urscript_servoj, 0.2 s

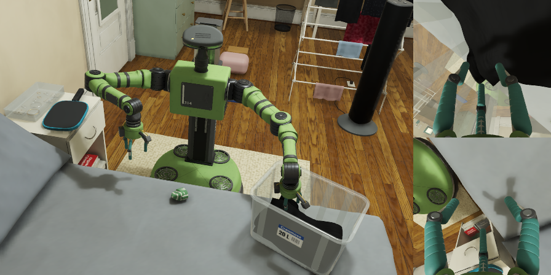R joints 104 58 -100 122 -87 86 -28, 421 -220 153, 9 0 -100, 100 2 9, 90. L joints 91 44 -101 40 88 -101 -116, 513 484 106, -30 15 -94, 88 -34 -34, 56. Torso joints 380. Camera 1692 281 1222, -80 -11 -58, -18 98 6
servoj([1.8202, 1.0136, -1.7479, 2.1243, -1.5172, 1.4925, -0.4863]) # right
rq_move(30) # right
servoj([1.5900, 0.7610, -1.7656, 0.6959, 1.5434, -1.7613, -2.0322]) # left
rq_move(114) # left
set_torso([0.380])

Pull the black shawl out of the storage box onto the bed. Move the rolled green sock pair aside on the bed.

servoj([1.8259, 1.0140, -1.7439, 2.1234, -1.5113, 1.4974, -0.4875]) # right
servoj([1.5997, 0.7693, -1.7941, 0.7097, 1.5629, -1.7514, -2.0848]) # left
set_torso([0.377])
